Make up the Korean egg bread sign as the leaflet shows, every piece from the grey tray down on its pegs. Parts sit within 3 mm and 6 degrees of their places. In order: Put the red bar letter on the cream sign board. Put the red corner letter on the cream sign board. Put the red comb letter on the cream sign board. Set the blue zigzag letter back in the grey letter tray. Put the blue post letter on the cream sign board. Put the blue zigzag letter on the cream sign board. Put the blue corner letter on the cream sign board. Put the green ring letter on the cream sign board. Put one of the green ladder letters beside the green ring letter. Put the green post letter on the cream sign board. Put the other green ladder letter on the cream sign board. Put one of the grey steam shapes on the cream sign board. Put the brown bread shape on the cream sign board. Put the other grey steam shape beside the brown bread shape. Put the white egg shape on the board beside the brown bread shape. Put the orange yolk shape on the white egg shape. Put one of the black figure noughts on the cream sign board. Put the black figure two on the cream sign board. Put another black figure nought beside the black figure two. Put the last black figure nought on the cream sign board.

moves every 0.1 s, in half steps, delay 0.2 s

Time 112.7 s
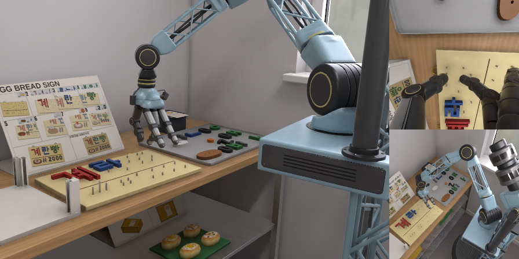C515 R467603614498600498571500430022t500476676i530619662m500521678r470619662e562466621

R572500611501502498500t500503499i500504497m500495499r500504497e569506526
R569500614t500501500i500506495m500500501r500506495e564510527
R565500616501502498500t500501500m500499500e559516527
R563500617t500503499i500499500m500497499r500500499e555520526
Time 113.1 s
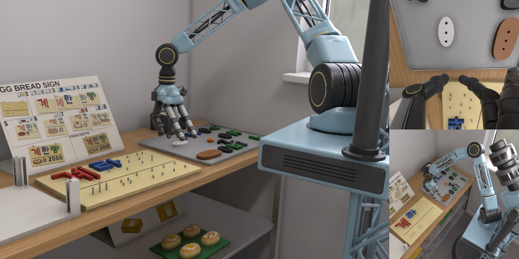C515 R482603636499600499571500430018t500478675i530622660m500519677r470621660e576467626

R557502618501502498500t500500501i500501499m500501500r500501499e551526525
R555500621m500501501e545526526
R553500620t500499501m500502501e539532527
R551502616i500501499r500501499e534530524
